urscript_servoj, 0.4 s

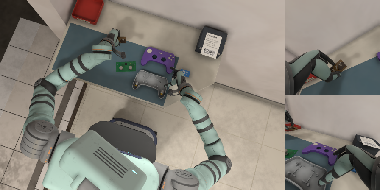R joints 20 39 -33 112 50 -60 77, 454 -110 54, 1 59 -81, 100 -2 0, 56, tips 13 -7 104, 13 86 105, 5 36 62. L joints 33 33 -32 104 39 -91 90, 542 172 87, 18 -14 -97, -96 -26 -14, 13, tips 15 -22 104, 14 -58 105, 5 -38 53. Torso joints 342. Base. Camera 149 -66 1204, 16 4 -99, 31 -95 1
servoj([0.3460, 0.6855, -0.5799, 1.9507, 0.8792, -1.0450, 1.3516]) # right
rq_move(79) # right
set_thumb([0.013, -0.007, 0.104]) # right
set_index([0.013, 0.086, 0.105]) # right
set_middle([0.005, 0.036, 0.062]) # right
servoj([0.5798, 0.5806, -0.5664, 1.8087, 0.6800, -1.5889, 1.5783]) # left
rq_move(213) # left
set_thumb([0.015, -0.022, 0.104]) # left
set_index([0.014, -0.058, 0.105]) # left
set_middle([0.005, -0.038, 0.053]) # left
set_torso([0.342])
set_base([0.000, 0.000, 0.0000])

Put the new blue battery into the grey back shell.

servoj([0.4917, 0.7193, -0.6312, 1.8642, 0.8867, -1.2710, 1.3527]) # right
rq_move(77) # right
set_thumb([0.013, -0.007, 0.105]) # right
set_middle([0.005, 0.037, 0.062]) # right
servoj([0.6042, 0.6608, -0.5041, 1.6177, 0.6211, -1.3928, 1.4916]) # left
rq_move(255) # left
set_thumb([0.018, -0.052, 0.091]) # left
set_index([0.017, -0.029, 0.092]) # left
set_middle([0.005, -0.038, 0.052]) # left
set_base([0.000, 0.000, 0.0001])
